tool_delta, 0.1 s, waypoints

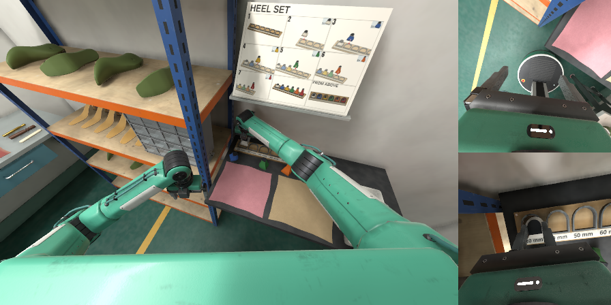R 100 660 668, 10 95 29, 95 0 -30, 30. L -152 575 261, 0 100 0, 100 0 2, 110. Base. Camera 729, 0 76 65, 100 0 0

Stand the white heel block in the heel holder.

R498488505499500503490 L500501500500500500500 B500500501
